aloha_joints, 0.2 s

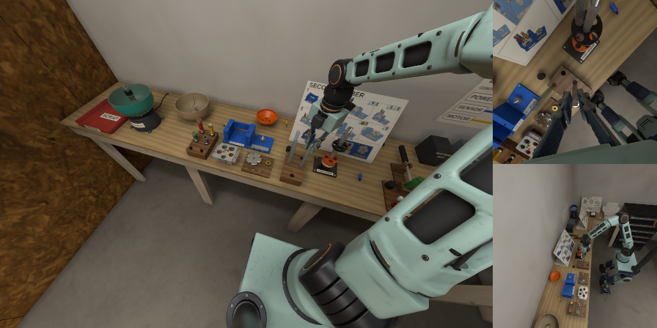R joints 35 27 51 109 -25 56 -117, 472 50 187, 0 0 -100, -58 -82 0, 15. Torso joints 353. Base. Camera -12 158 678, 54 18 -82, 32 -95 0
[0.605, 0.473, 0.891, 1.908, -0.436, 0.973, -2.040, 0.11, 0.353, 0.000, 0.000, 0.000]

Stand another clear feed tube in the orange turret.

[0.629, 0.436, 0.918, 1.884, -0.399, 1.021, -2.068, 0.00, 0.353, 0.000, 0.000, 0.000]
